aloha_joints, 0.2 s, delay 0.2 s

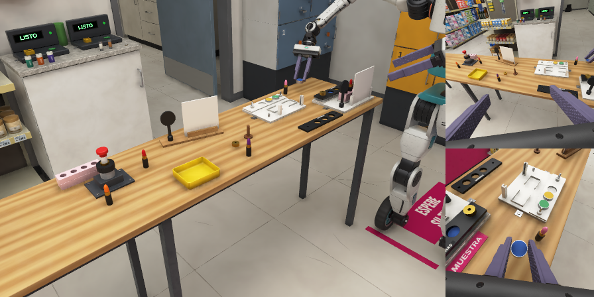R joints 53 110 -104 79 -7 42 -105, 277 -650 874, 58 22 -79, 36 -93 0, 35. L joints 64 23 -46 93 78 -63 165, 574 -57 1130, 32 -80 -50, -93 -37 0, 128. Torso joints 405. Base. Camera 1714 448 1531, -55 -66 -51, -75 66 -4
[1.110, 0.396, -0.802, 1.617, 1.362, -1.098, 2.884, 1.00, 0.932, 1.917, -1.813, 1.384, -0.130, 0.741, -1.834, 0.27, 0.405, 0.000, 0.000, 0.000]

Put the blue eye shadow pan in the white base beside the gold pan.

[1.109, 0.397, -0.801, 1.618, 1.363, -1.098, 2.884, 1.00, 0.902, 1.951, -1.753, 1.412, -0.164, 0.753, -1.790, 0.23, 0.405, 0.000, 0.000, 0.000]
